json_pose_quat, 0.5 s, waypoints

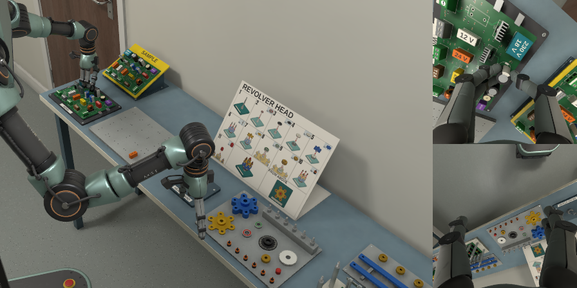R 509 -358 243, 0 0 -100, 0 100 0, 126, tips 0 -75 146, 12 74 147, -12 74 147. L 354 609 37, -1 -2 -100, 61 79 -2, 15, tips 0 16 145, 12 -14 146, -12 -18 146. Base. Camera 229 -1244 1245, 27 72 -64, 95 -30 6
{"right": {"position": [0.509, -0.358, 0.243], "rotation": [0.001, 0.000, -1.000, 0.000], "gripper": 0.126, "thumb": [0.000, -0.075, 0.146], "index": [0.012, 0.074, 0.147], "middle": [-0.012, 0.074, 0.147]}, "left": {"position": [0.354, 0.609, 0.037], "rotation": [0.003, -0.322, -0.947, 0.010], "gripper": 0.015, "thumb": [0.000, 0.016, 0.145], "index": [0.012, -0.014, 0.146], "middle": [-0.012, -0.018, 0.146]}, "base": [0.000, 0.000, 0.000]}

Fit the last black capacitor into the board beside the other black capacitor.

{"right": {"position": [0.509, -0.357, 0.244]}, "left": {"position": [0.353, 0.609, 0.045], "rotation": [0.004, -0.322, -0.947, 0.011], "gripper": 0.000, "thumb": [0.000, 0.009, 0.143], "index": [0.012, -0.012, 0.146], "middle": [-0.012, -0.008, 0.144]}}
